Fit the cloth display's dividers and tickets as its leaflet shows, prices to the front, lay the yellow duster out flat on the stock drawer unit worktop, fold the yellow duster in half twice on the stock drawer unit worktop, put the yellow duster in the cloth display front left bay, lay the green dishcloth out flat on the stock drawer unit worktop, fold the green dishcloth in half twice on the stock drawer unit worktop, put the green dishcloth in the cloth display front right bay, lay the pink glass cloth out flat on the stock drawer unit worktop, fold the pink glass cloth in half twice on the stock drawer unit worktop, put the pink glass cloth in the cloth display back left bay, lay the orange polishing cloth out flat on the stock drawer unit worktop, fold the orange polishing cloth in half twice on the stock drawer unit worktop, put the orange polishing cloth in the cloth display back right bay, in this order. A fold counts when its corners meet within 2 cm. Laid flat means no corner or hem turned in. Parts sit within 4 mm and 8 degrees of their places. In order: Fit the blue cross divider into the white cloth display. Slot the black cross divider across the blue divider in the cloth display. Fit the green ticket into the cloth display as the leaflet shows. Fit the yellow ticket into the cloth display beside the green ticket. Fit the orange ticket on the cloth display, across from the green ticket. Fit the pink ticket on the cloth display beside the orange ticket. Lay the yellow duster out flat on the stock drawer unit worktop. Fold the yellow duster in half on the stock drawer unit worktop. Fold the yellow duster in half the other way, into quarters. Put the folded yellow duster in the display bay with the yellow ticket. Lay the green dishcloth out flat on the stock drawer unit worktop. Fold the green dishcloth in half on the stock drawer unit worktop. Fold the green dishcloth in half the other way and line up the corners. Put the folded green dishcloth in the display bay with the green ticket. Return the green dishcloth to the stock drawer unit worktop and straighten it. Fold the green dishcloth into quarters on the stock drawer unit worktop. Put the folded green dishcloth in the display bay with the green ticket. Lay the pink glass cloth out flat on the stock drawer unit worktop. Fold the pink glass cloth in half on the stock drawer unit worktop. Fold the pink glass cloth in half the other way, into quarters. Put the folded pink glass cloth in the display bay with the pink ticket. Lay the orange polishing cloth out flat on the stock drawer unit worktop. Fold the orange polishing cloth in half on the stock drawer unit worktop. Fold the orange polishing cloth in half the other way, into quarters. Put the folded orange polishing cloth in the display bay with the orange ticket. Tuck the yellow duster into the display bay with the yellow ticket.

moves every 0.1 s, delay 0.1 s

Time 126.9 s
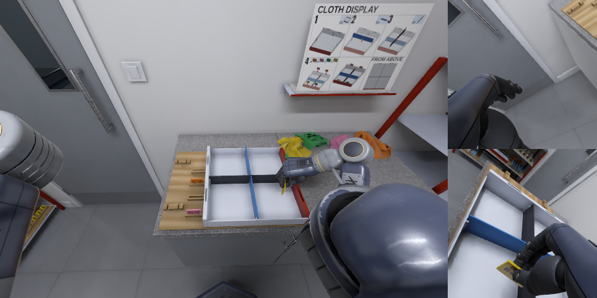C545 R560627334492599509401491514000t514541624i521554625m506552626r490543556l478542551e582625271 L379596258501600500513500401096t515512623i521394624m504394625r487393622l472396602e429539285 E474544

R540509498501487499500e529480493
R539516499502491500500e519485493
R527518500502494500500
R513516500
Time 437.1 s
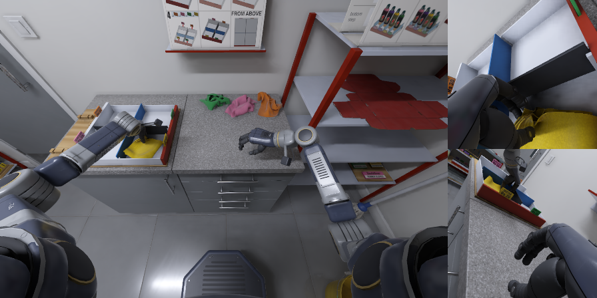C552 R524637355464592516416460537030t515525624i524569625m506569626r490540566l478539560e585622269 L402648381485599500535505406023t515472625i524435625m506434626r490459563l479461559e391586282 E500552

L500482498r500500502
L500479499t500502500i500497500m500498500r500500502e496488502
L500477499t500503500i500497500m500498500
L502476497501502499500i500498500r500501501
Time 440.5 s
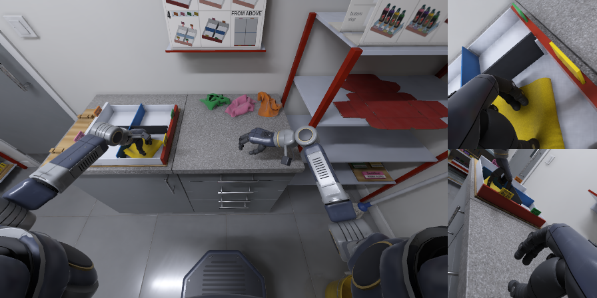C552 R524636355464592516416460537030t515525624i524569625m506569626r490540566l478539560e585622269 L410651368500600498501498400050t514485625i524421626m506421626r490460566l479461559e385589268 E500552

L503501500500496500500
L505501501500494500500
L506501502500492500500i500499500
L506500503500492500500
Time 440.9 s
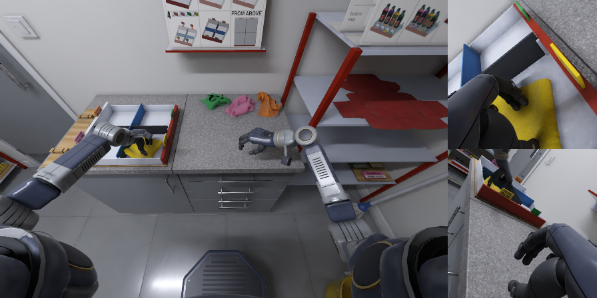C552 R524636355464592516416460537030t515525624i524569625m506569626r490540566l478539560e585622270 L410651368500600498506498400049t514485625i524422625m506421625r490460566l479461559e386590269 E500552

L507501503500492500500i500498500
L507501502500491500500i500497500
L507501502500491500500m500499500
L507501503500492500500i501496500
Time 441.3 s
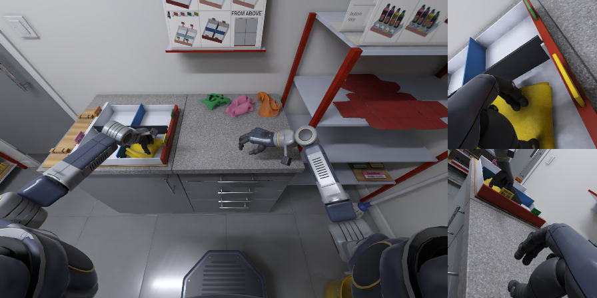C552 R524636355464592516416460537030t515525624i524569625m506569626r490540566l478539560e585622270 L413651370500600498521498402049t514486625i523423625m506421625r490460566l479461559e388592272 E500552

L506500503500493500500
L505501502499494500500
L504501501499494500500i501497500
hold
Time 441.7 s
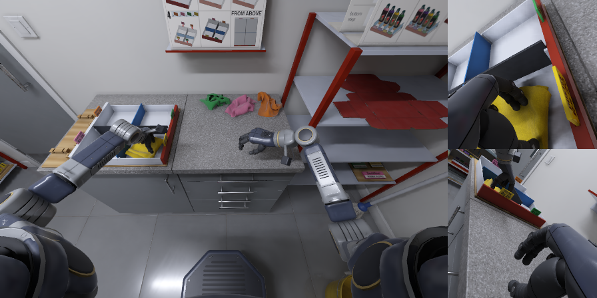C552 R524636355464592516416460537030t515525624i524569625m506569626r490540566l478539560e585622270 L415651371500600498531498405049t514486625i523422625m506421625r490460566l479461559e390593275 E500552

Li501496501
hold
hold
L501496500
L501491500
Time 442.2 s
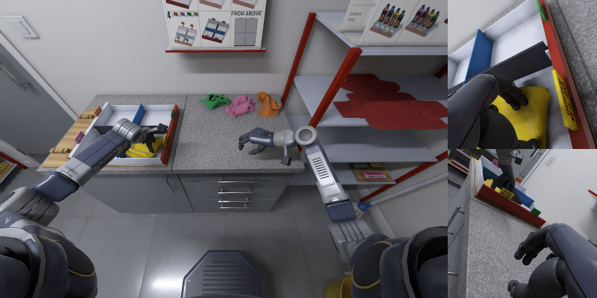C552 R524636355464592516416460537030t515525624i524569625m506569626r490540566l478539560e585622270 L415651371501600498533498406050t514486625i524421626m506420625r490460566l479461559e390593276 E500552

L501485499
L501480498500501500500t501499500i500503500m500502500
L500478498501502500500t501493499i499503499m500503499
L500478499501504500500t500497500m500503500e495488501
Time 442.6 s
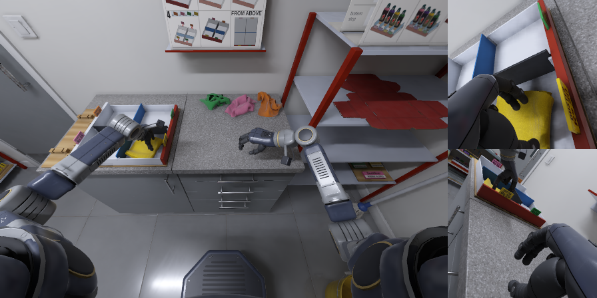C552 R524636355464592516416460537030t515525624i524569625m506569626r490540566l478539560e585622269 L415644371501600498532498405050t515485625i524419626m506421625r490460566l479461559e389590275 E500552

L500479499501505500500t500496500i499503500m500502500e494487502
L500479499501504501500t501489498i500507499m500506499r500500498l500499498
L500479499500504501500t500499500i500501500m500501500r499500500l500499500
L501480499500504500500t500492499i500504500m500505500r500500498l500500499
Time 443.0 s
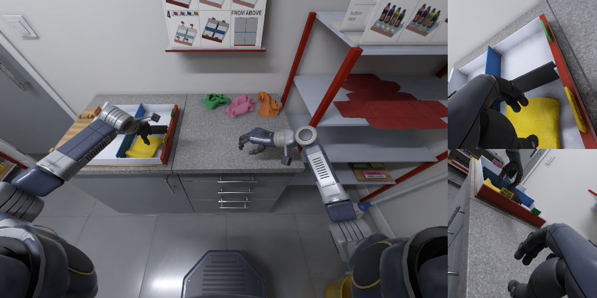C552 R524636355464592516416460537030t515525624i524569625m506569626r490540566l478539560e585622269 L415635371500600499526500403035t516476623i523425625m506426624r490460565l478461558e386585275 E500552

L501484499501504500500t499505501i500500501m500499501r500500501l500500501
L500489499
L500494499500501500500
Lt500503500
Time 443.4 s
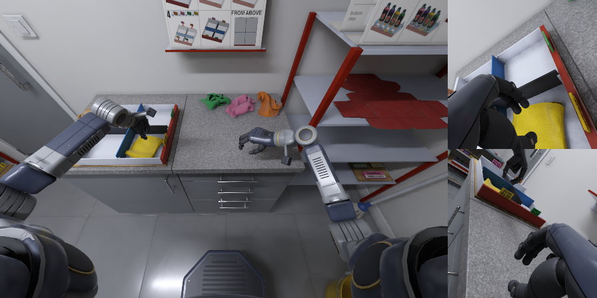C552 R524636355464592516416460537030t515525624i524569625m506569626r490540566l478539560e585622270 L415629371500600500522500402037t515478624i523426626m506426625r490460565l478461559e385583275 E500552

hold
hold
R498499503500503500500 L505498497501502500500i500501500
R495497507500507500500t500499500 L510497495501503500500t500499500m500501500
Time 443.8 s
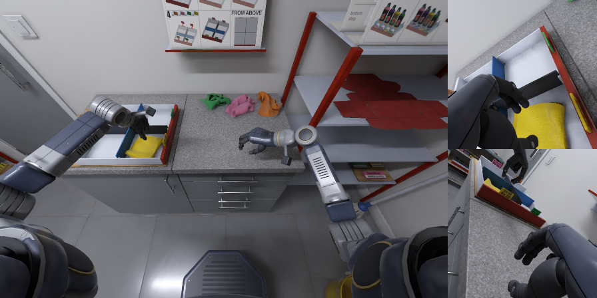C552 R523636356464592516417460539030t515525624i524569625m506569626r490540566l478539560e585622270 L416629371500600500520500402040t515481624i523426626m506426625r490460566l478461559e385583274 E500552

R493496510500511500500 L514496494502505500500
R492495512500514500500m500501500 L517495493502507500500i500501500e499499498
R491495513501516500500 L518495492502507500500t501495499i500503499m500502499e499498498
R491495514501516500500i500501500 L518495492503507500500t500498500i500502500m500501500e499500499
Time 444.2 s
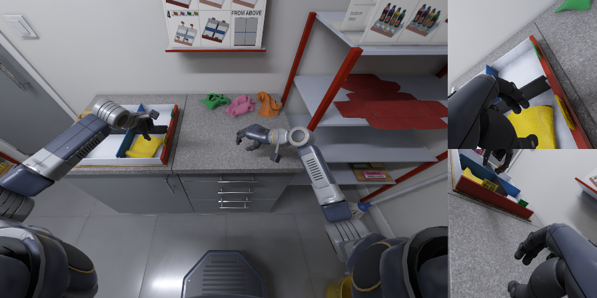C552 R520635362468592523426460555031t515524624i524569625m506570626r490540566l478539560e583623270 L423627369500600503511503401037t515479624i523427625m506427625r490460566l478461559e385583273 E500552

R491495514500515500500 L518495492503507500500t500495500i500503500m500503500e500501499
R491494515500515500500 L519495493502507500500t500500501i501500500m500501500
R491495516501516500500 L521496491502508500500t500496499i500503499m500503499
R491498517501516500500 L524499488502508500500t500501500i500499500m500500501
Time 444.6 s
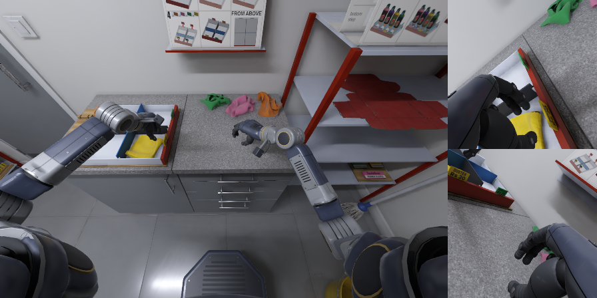C552 R516633368473592529439461569031t515524624i524570625m506570626r490540566l478539560e580623272 L430626366500600506502506400032t515476624i524429625m506429625r490460566l478461559e384584273 E500552

R491499518501516500500 L525500486502508500500i500499500m500500501
R490499519500516500500 L526501485502508500500
R490499519500515500500 L525501485502508500500i500501500e501504498
R491500519501515500500 L526501485502508499500i500499500m500501499e501503499
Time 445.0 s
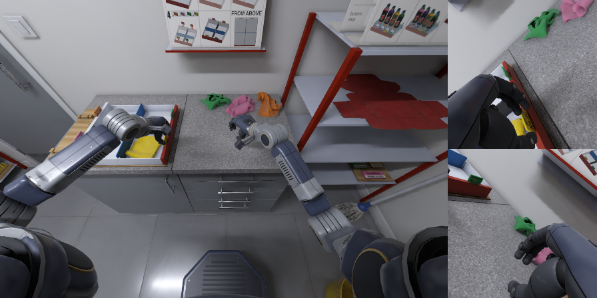C552 R512633377481592534457461581031t515524624i524570625m506570626r490540566l478539560e575623276 L441626361501600510489510401032t515477624i524429625m506429626r490460566l478461559e385586271 E500552

R490500519501516500500 L526501484502508499500t500496500i500501500m500503499e501504500
R490500518500515500500 L525501485502508500500t500499500i500501500m500501500e502505501
R493499514500512500500 L520500488502506500500t500495499i500503500m500503500e502504501
R495499509501509500500 L514500492501504499500t500501500i500501500m500499500
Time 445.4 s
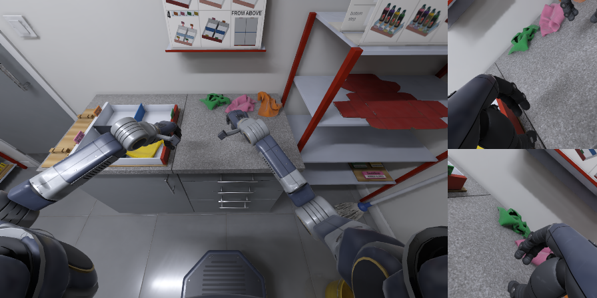C552 R508633386489592538477461589031t515524624i524570625m506570626r490540566l478539560e565621284 L453627355502599513477513404028t515474624i524430625m506431625r490460566l478461559e386588271 E500552

R498499504 L508500495501503499500
hold
L501499499500500500500
L501499499
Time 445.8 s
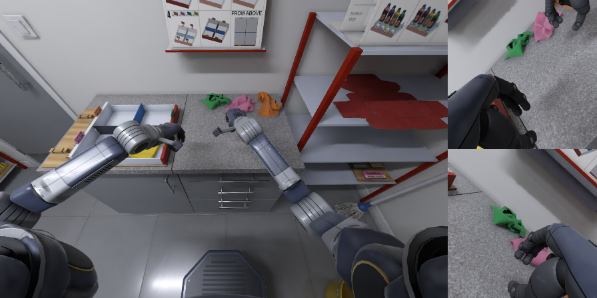C552 R507632388491592539481460590031t515524624i524570625m506570626r490540566l478539560e564620285 L455627354504599514475514404029t515475624i524431625m506430625r490460566l478461559e386589271 E500552

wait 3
R501500499
hold
R501500498
hold
hold
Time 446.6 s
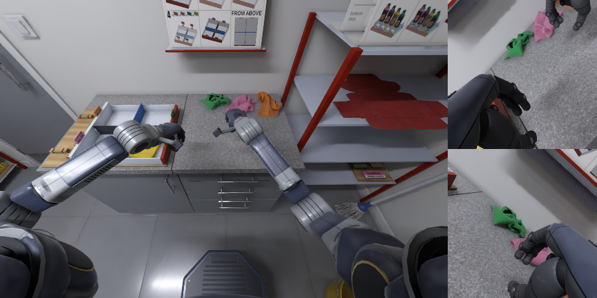C552 R507633387491592539480460590031t515524624i524570625m506570626r490540566l478539560e564621285 L455627354504599514475514404030t515475624i524431625m506430625r490460566l478461559e386589271 E500552

hold
B502500500
B510500500
B520500500
B531500500
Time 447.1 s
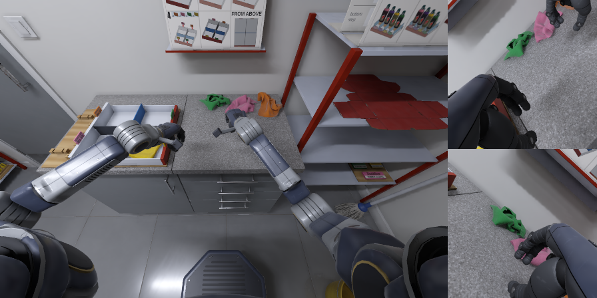C552 R507632388491592539480460589031t515524624i524570625m506570626r490540566l478539560e564621286 L454626354504599514475514404030t515475624i524431625m506430625r490460566l478461559e386589272 E500552

B539500499
B545500499
B549500500
B551500500
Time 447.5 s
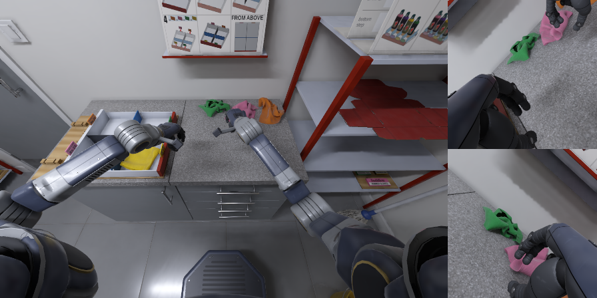C552 R507633388491592539481460590031t515524624i524570625m506570626r490540566l478539560e564620288 L455627354504599513475514404030t515475624i524431625m506430625r490460566l478461559e386589274 E500552

B549500499
B545500499
B540500500
B532499500
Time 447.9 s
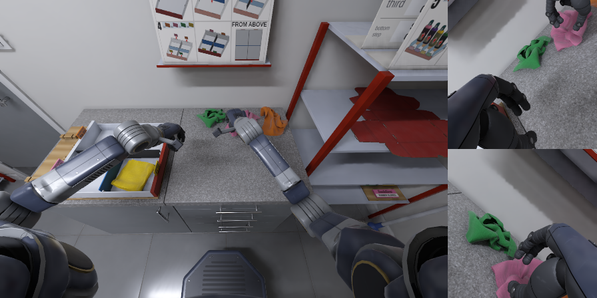C553 R507633387491592539480460590031t515524624i524570625m506570626r490540566l478539560e564621284 L455627353504599513475514404030t515475624i524431625m506430625r490460566l478461559e386589270 E500552

B522499500
B512500500
hold
hold
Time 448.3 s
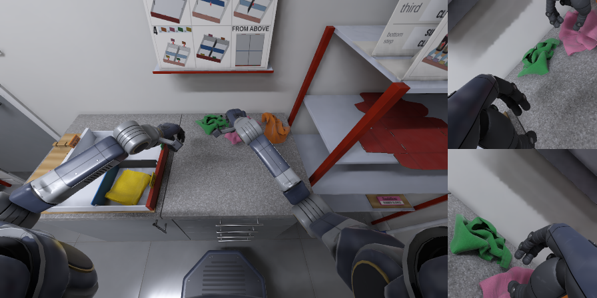C553 R507633386491592539480460590031t515524624i524570625m506570626r490540566l478539560e564621283 L454627353504599513475514404030t515475624i524431625m506430625r490460566l478461559e386589269 E500552

hold
R501500501
hold
hold
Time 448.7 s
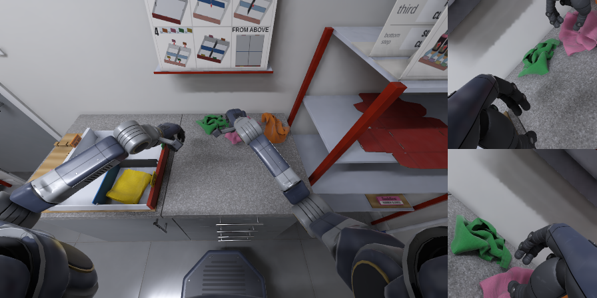C552 R507633388491592539480460590031t515524624i524570625m506570626r490540566l478539560e564621286 L455627354504599514475514404030t515475624i524431625m506430625r490460566l478461559e386589271 E500552

hold
hold
hold
hold
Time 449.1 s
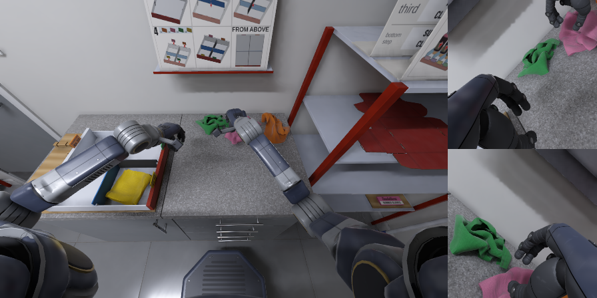C552 R507633387491592539480460590031t515524624i524570625m506570626r490540566l478539560e564621285 L455627354504599514475514404030t515475624i524431625m506430625r490460566l478461559e386589271 E500552

R500503503
R498507507501500500500t500499500m500501500
R497510510502500500500
R497513513503500501500i500501500
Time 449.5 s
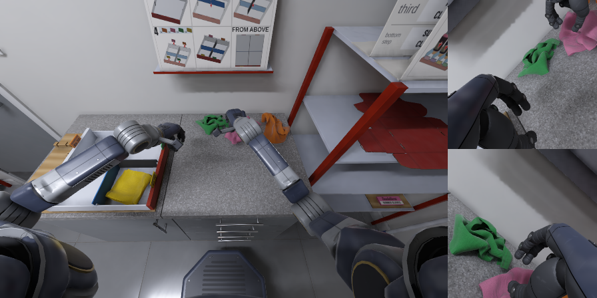C552 R506635390491591540480459589032t515523624i524570625m506571626r490540566l478539560e563620286 L455627354504599514475514404030t515475624i524431625m506430625r490460566l478461559e386589271 E500552

R497514514503500501500
R496513514503500500500
R497510511503500500500
R499507507
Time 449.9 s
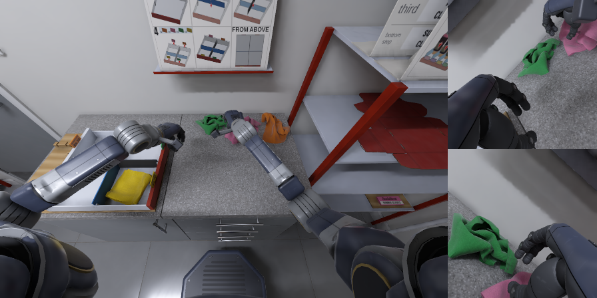C552 R504641396491590543481456588033t514523624i524571625m506571626r490540566l478539560e561619288 L455627354504599514475514404030t515475624i524431625m506430625r490460566l478461559e386589271 E500552

R500503502
hold
hold
hold
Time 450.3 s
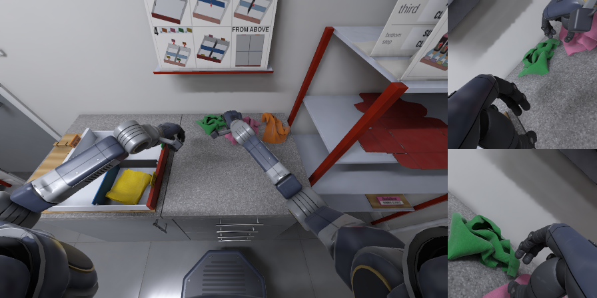C552 R504642398490589544481455587033t514523624i524571625m506571626r490540566l478539560e560619289 L455627354504599514475514404030t515475624i524431625m506430625r490460566l478461559e386589271 E500552

hold
hold
R501499500
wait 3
R501501500501498501500t501499500m500501500
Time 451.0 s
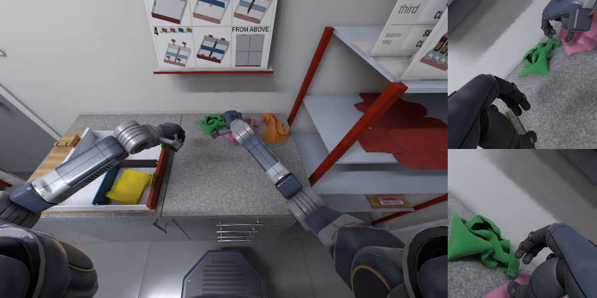C552 R504642398490589544481455587033t514523624i524571625m506571626r490540566l478539560e560618289 L455627354504599514475514404030t515475624i524431625m506430625r490460566l478461559e386589271 E500552

R501502501502497501500t501498500i500501500
R502505502503495501500t500498500
R502506503504494501500t500498500i500502500m500501500
R502506504504494502500i500501500
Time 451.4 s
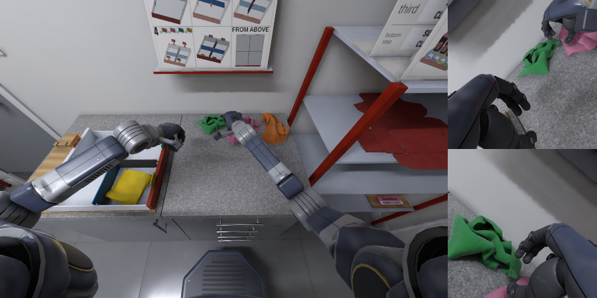C552 R504644399487588546476452584036t515521624i524572625m506572626r490540566l478539560e561619288 L455627354504599514475514404030t515475624i524431625m506430625r490460566l478461559e386589271 E500552

R502505503504494502500i500501500m500502500
R502505503505493501500t500499500i500501500
R502505504505493501500
R501505504504494502500t500499500i500501500
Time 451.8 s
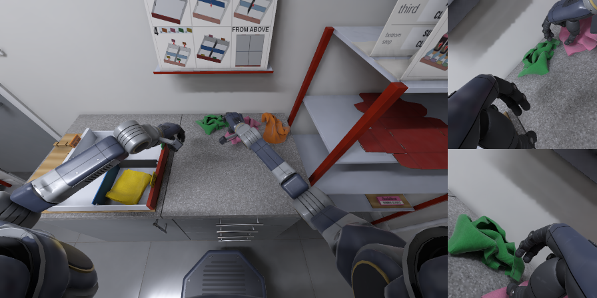C552 R504647402479584551468445577039t515520624i524574625m506574626r490540566l478539560e566617290 L455627354504599514475514404030t515475624i524431625m506430625r490460566l478461559e386589271 E500552

R501505505503496502500
R499505506
R498504507
R497502506
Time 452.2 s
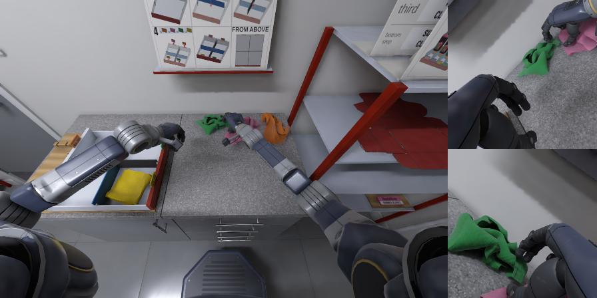C552 R504649405476582552466443575040t515520624i524574625m506574626r490540566l478539560e566614293 L454627354504599514475514404030t515475624i524431625m506430625r490460566l478461559e386589271 E500552

R498502504
hold
hold
hold
hold
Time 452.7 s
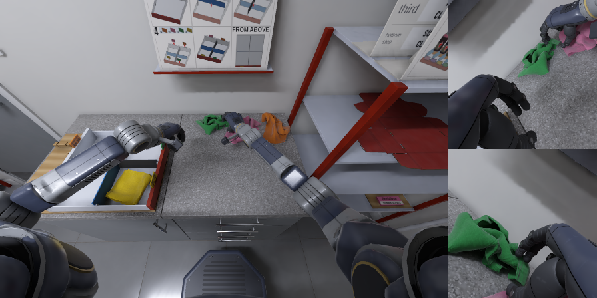C552 R503650406476582552466443575040t515520624i524574625m506574626r490540566l478539560e565613294 L455627354504599514475514404030t515475624i524431625m506430625r490460566l478461559e386589271 E500552

R501501500t500503500i500498500m500497499
R501504501t501513498i499494499m500493498r500500498l501500498
R500504501t500505500i500495500m500495500r500500499l501500500
R500503501t500503500i500496500m500496500r500500501
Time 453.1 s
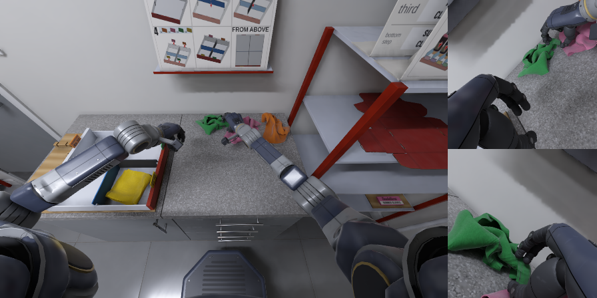C552 R503652407476582552466443575026t516528623i523570625m506569624r490540565l479539559e564613295 L455627354504599514475514404030t515475624i524431625m506430625r490460566l478461559e386589271 E500552

R500502501t499500501i501497501m500497501r500500501
R499501501t500506500i500492500m500492500
Rt500503500i500498500m500498500
R500498498t501513497i499493498m500493498r500500497l500500498
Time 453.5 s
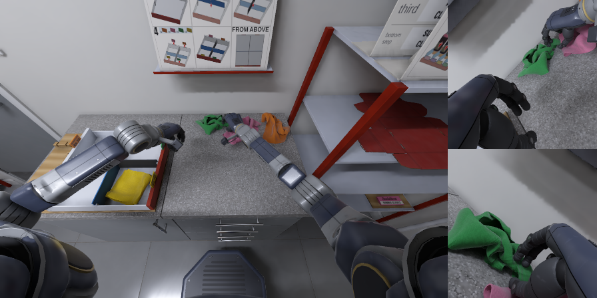C552 R503652408476582552466443575019t515530624i524564626m506563625r490540566l479539560e563612295 L455627354504599514475514404030t515475624i524431625m506430625r490460566l478461559e386589271 E500552

R501497498t500503500i500495500m500495500r499500500l500499500
R502497498m500496501r500500501
Rt499499502i500497501m500497501l500500501
Rt500502501i500496500m500497500
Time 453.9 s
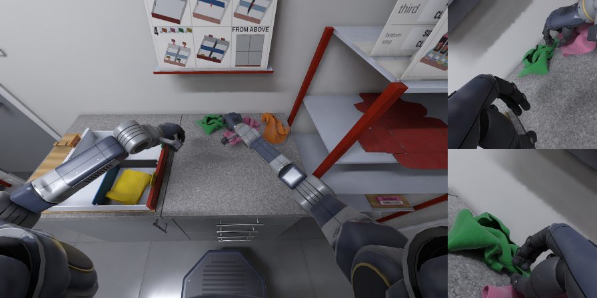C552 R503652408476582552466443575010t515534624i524559626m506558626r490540566l479539560e564612295 L455627354504599514475514404030t515475624i524431625m506430625r490460566l478461559e386589271 E500552

R500499498500499500500t500504500
Rt501514495i499492497m499492497r500500498l500500499
Rt503527488i497486494m499486493r500500497l501500497
Rt504533482i496483492m499483490r500500497
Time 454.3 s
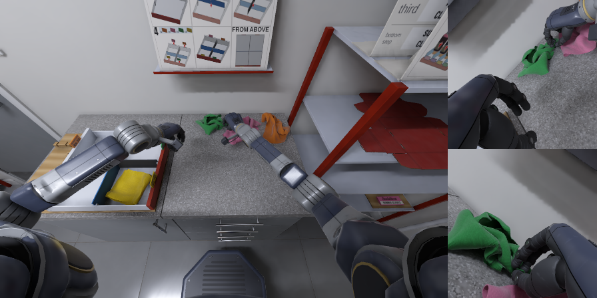C552 R503652407476582552466443575000t516543622i523552624m506553624r490540565l479539558e565612296 L455627354504599514475514404030t515475624i524431625m506430625r490460566l478461559e386589271 E500552

Rt504528484m499485491r500500497l501501497
Rr500500497l501500497
Rr500500497l500500498
Rr500500497l500500498
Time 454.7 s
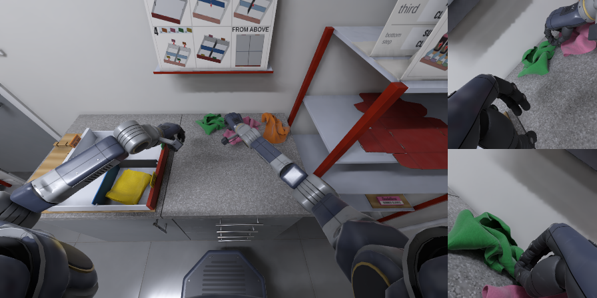C552 R503652407476582552466443575000t514545622i517552624m505551623r490540561l479539555e565612296 L455627354504599514475514404030t515475624i524431625m506430625r490460566l478461559e386589271 E500552

Rt505527485r500500497l500500498
Ri502484493l500501498
Rr500501498l500501498
hold
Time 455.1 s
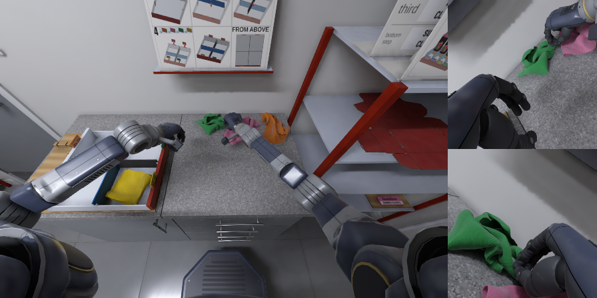C552 R503652407476582552466443574000t517548621i526550624m505549622r490540558l479540552e565612296 L455627354504599514475514404030t515475624i524431625m506430625r490460566l478461559e386589271 E500552

Rt503525486i494487494m500487493l500501499
Rr499501499l500501499
hold
R500497499499501500500t502520489i493490495m500489494r500501500
R501494499498501499500t500509496i495496498m500495498r500500502l500499501
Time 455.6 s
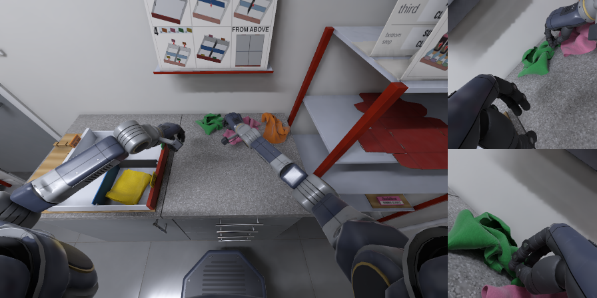C552 R503651407476582552466443575000t517550621i526549624m505549623r490541557l478541551e564612296 L455627354504599514475514404030t515475624i524431625m506430625r490460566l478461559e386589271 E500552

R500490498497501498500t499492502i498504500m501505501r500499506l501498506
R501486499495502498500t499487504i500506501m501509503l500498505
R500485498494503498500t498480504i500508501m502514503
R499487497493504497500t497477504m502515503r500500502l500500502
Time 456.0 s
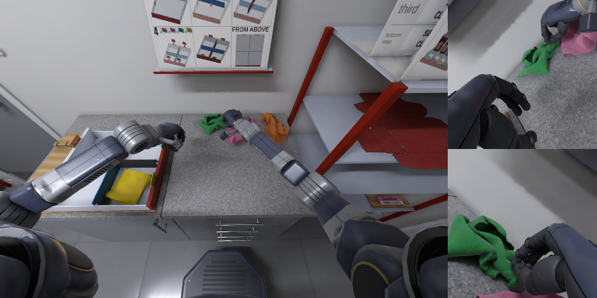C552 R503646407480586546467450580003t516539624i524558626m506557625r490540562l478539556e566610297 L455627354504599514475514404030t515475624i524431625m506430625r490460566l478461559e386589271 E500552

R498489495493504497500t498485501i500507500m501511501r500500502
R498490494492505498500t500495500m500504500r500500502l501500502
R498491493492505498500t500497500i499507500m499504500r500500502
R498490494492505497500i500506500r500500502l500500502
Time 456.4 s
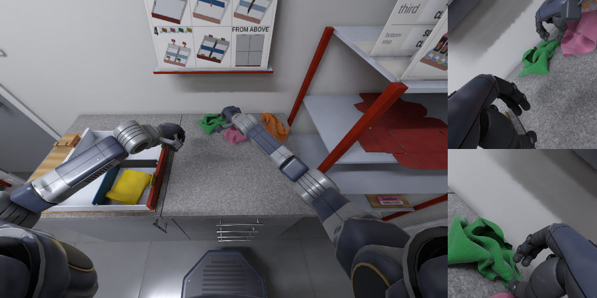C552 R502643405487592537471461587025t515526624i524565626m506567626r490540565l479539558e564608299 L455627354504599514475514404030t515475624i524431625m506430625r490460566l478461559e386589271 E500552

R498491495493504497500t500496500i500506500m500505500
R499493496495503498500l500500501
R499495497497502499500
hold
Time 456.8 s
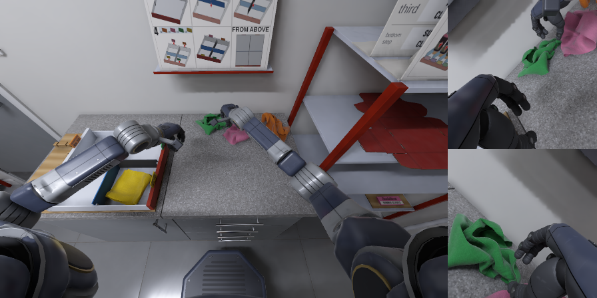C552 R502640403492595530474469591034t515523624i524571626m506572626r490540566l479539560e562605302 L455627354504599514475514404030t515475624i524431625m506430625r490460566l478461559e386589271 E500552

R501499498
hold
hold
R502502504498502499500m500499500
R502504509495504499500t500501500i500499500
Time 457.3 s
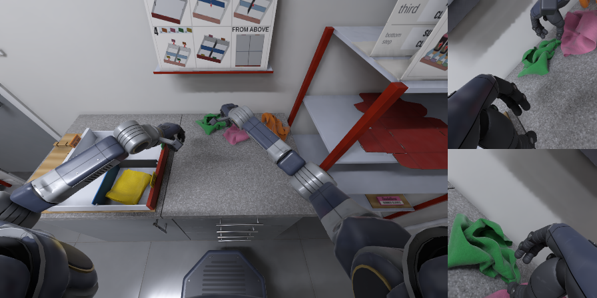C552 R502640403492595530475469592034t515522624i524571626m506572626r490540566l479539560e561604303 L455627354504599514475514404030t515475624i524431625m506430625r490460566l478461559e386589271 E500552

R502505514493506499500
R503506516493507499500
R502508515494506499500
R502511511494505499500
